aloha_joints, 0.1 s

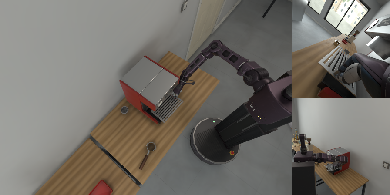R joints 19 81 -63 90 -14 16 84, 399 -374 944, 14 16 -98, 87 46 20, 0, tips 13 32 105, 18 43 106, 3 43 106, -10 43 103, -23 39 92. Torso joints 832. Base. Camera 764 95 2134, -10 -42 -90, -94 35 -6
[0.340, 1.419, -1.098, 1.577, -0.251, 0.276, 1.465, 0.00, 0.013, 0.032, 0.105, 0.018, 0.043, 0.106, 0.003, 0.043, 0.106, -0.010, 0.043, 0.103, -0.023, 0.039, 0.092, 0.832, 0.000, 0.000, 0.000]

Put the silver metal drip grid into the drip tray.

[0.385, 1.328, -1.095, 1.366, -0.289, 0.419, 1.456, 0.00, 0.020, 0.075, 0.073, 0.015, 0.016, 0.090, 0.005, 0.026, 0.095, -0.009, 0.035, 0.099, -0.023, 0.039, 0.092, 0.832, 0.000, 0.000, 0.000]
